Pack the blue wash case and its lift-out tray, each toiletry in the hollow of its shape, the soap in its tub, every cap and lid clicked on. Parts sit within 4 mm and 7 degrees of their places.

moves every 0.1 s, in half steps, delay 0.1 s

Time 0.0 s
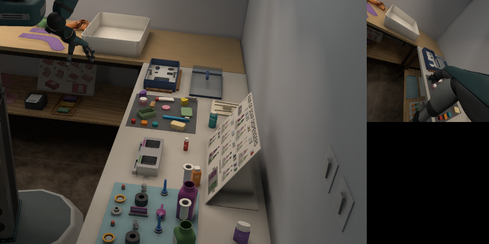C530 R402692700500600500570500572096t515488623i521606624m504606625e415562707

hold
B500500498
B500500493
B500500485
B500500476
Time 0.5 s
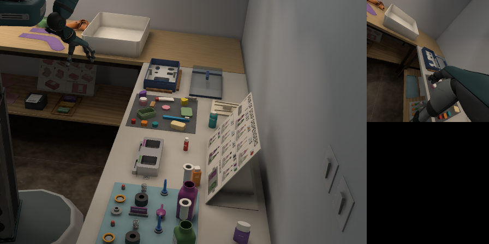C530 R403692699500600500570500571096t515488623i521606624m504606625e415562706

B500500468
B500500461
B500500455
R501500497 B500500449
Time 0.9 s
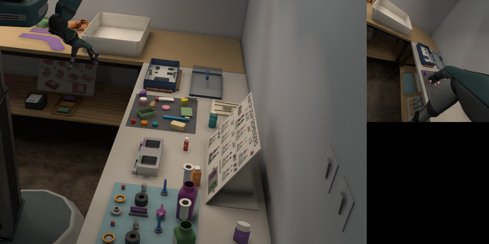C530 R408692693500600500577500564096t515488623i521606624m504606625e420562700

B500500443
B500500437
B500500432
B500500427
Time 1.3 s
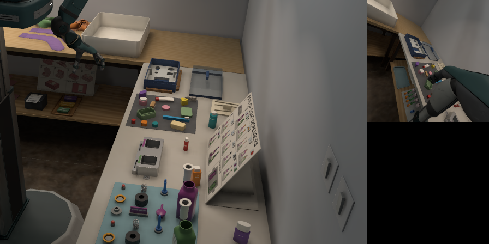C530 R416692680500600500587500549096t515488623i521606624m504606625e429562686

B500500423
B500500421
B500500419
B500500417
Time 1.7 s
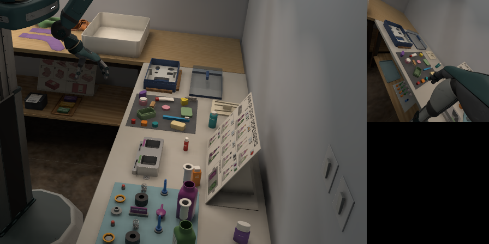C530 R422692663500600500596500528096t515488623i521606624m504606625e436562665

B500500415
B500500415
B500500416
B500500416
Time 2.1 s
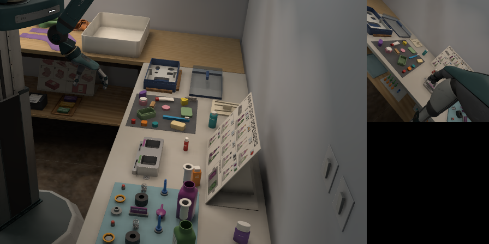C530 R424692642500600500600500503096t515488623i521606624m504606625e438562642

B500500418
B500500422
B500500425
B500500429
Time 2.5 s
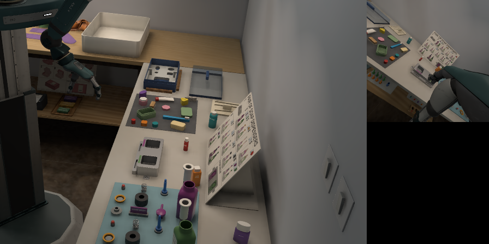C530 R421692623500600500598500479096t515488623i521606624m504606625e434562619

B500500433
B500500439
B500500444
B500500451
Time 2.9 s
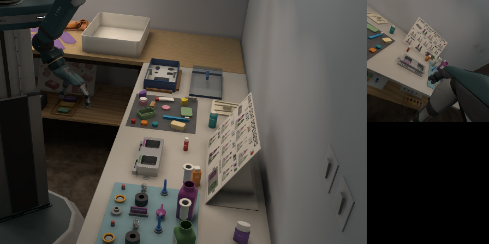C530 R415692608500600500592500460096t515488623i521606624m504606625e427562601

B500500457
B500500464
B500500471
R501500502 B500500479
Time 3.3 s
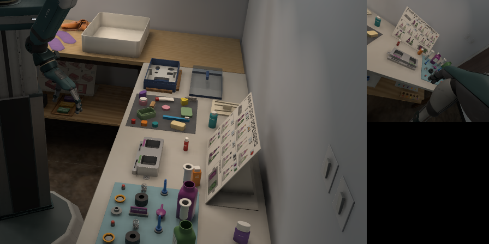C530 R410692599500600500586500449096t515488623i521606624m504606625e421562590

B500500487
B500500494
B505500499
B513500500
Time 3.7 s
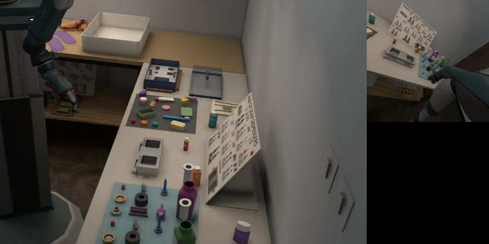C530 R409692597500600500584500446096t515488623i521606624m504606625e418562587

B524500500
B534500500
B544500501
B551500500
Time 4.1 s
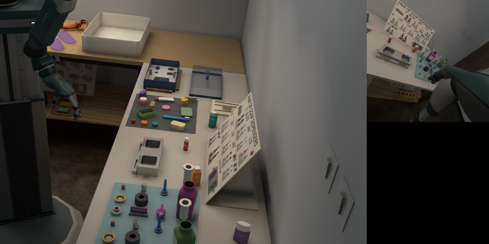C530 R413692587500600500584500446096t515488623i521606624m504606625e422562578

B558500500
B563500500
B567500500
B568500500
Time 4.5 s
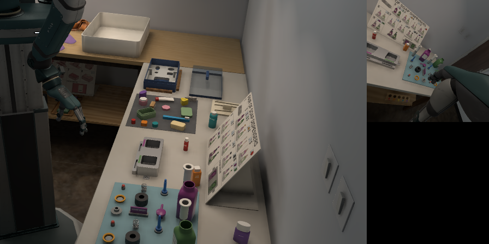C530 R423692563500600500584500446096t515488623i521606624m504606625e432562556

B569500500
B567500500
B564500499
B560500499
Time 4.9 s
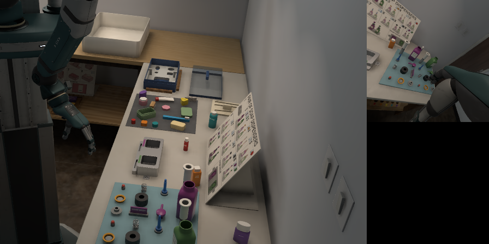C530 R435692536500600500584500446096t515488623i521606624m504606625e443562529

B554500500
B546500500
B537500500
B528500500
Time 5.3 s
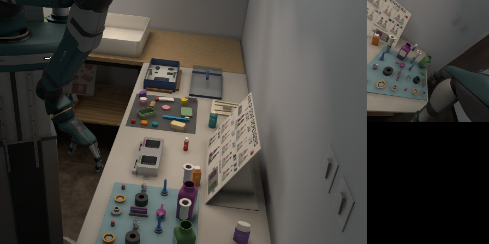C530 R444692516500600500584500446096t515488623i521606624m504606625e452562507

R499498503 B518500500
hold
B501500505
B499500513
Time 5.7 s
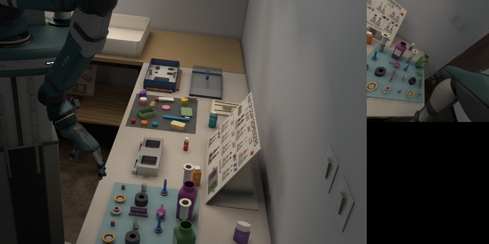C530 R446692510500600500584500446096t515488623i521606624m504606625e455562500

B499500523
B500500531
B500500540
R501500502 B500500549
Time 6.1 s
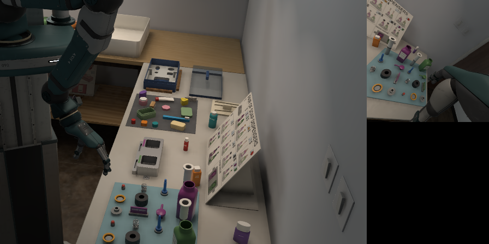C530 R449692515500600500588500453096t515488623i521606624m504606625e459562504

B500500556
B500500562
B500500568
B500500573
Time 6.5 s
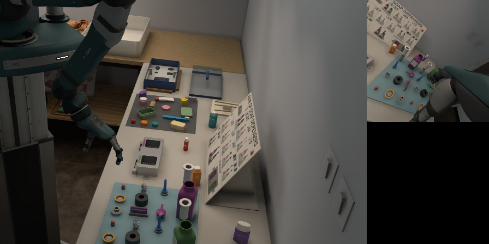C530 R456692528500600500595500469096t515488623i521606624m504606625e466562518

B500500577
B500500580
B500500582
B500500583
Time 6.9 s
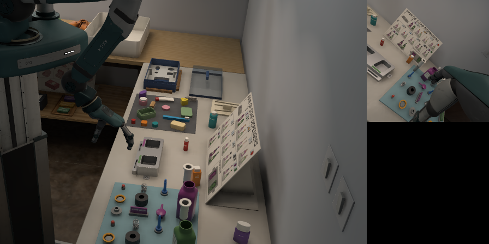C530 R460692547500600500600500492096t515488623i521606624m504606625e473562539

B500500583
B500500582
B500500579
B500500575
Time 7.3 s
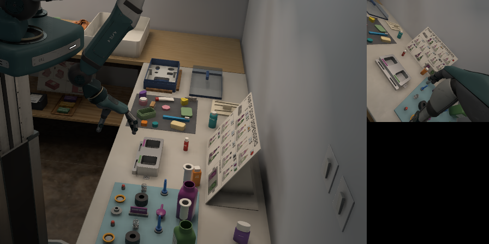C530 R461692566500600500599500516096t515488623i521606624m504606625e475562562

B500500571
B500500565
B500500559
B500500552
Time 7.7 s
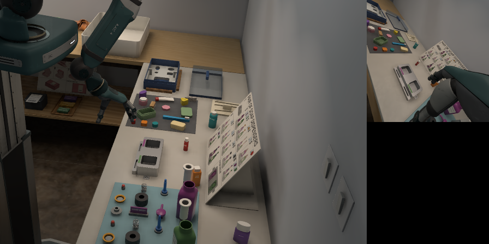C530 R457692583500600500593500536096t515488623i521606624m504606625e472562582

B500500544
B500500536
B500500528
B500500518
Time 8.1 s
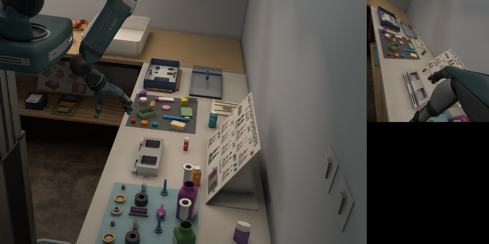C530 R453692592500600500588500547096t515488623i521606624m504606625e467562594

R501500497 B500500508
hold
hold
hold
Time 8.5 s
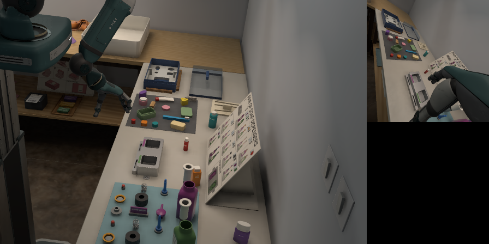C530 R453692594500600500587500549096t515488623i521606624m504606625e466562597

R508486493500504500500t500502501i500498501m500498500
R515482489500506500500t500512501i500488501m500488500
R510488491500504500500t500511501
R503496497t500513500i500488500m500488500
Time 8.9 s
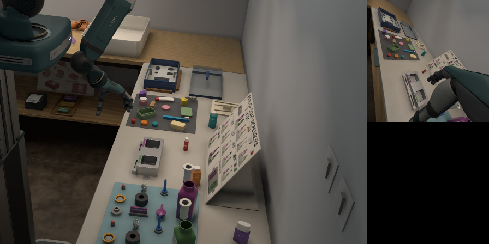C530 R455690592500600500588500547089t515495624i521598626m504599625e467559595

Rt500502500i500501500m500499500
Rt500506500i500497500m500497500
Ri500496500m500495500
Ri500496500m500495500
